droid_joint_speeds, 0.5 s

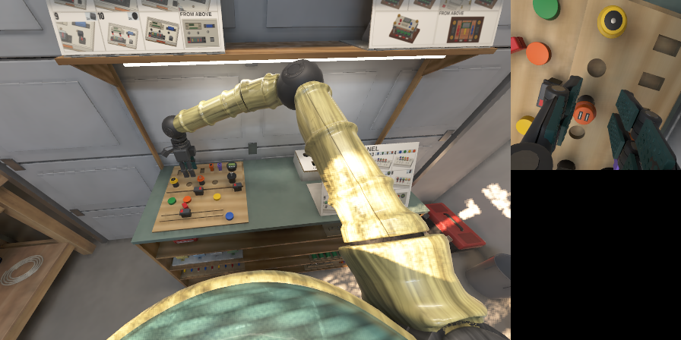R joints 110 2 59 81 -63 -65 -19, 764 192 950, 0 0 -100, 100 -6 0, 43. Torso joints 665. Base. Head -10 44. Camera 131 -14 1518, 71 -12 -69, -17 -98 0

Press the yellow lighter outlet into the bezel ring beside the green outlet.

[-0.10, -0.29, 0.03, -0.31, 0.06, -0.03, 0.02, 0.62, 0.000, 0.000, 0.000, 0.000, 0.00, 0.00]
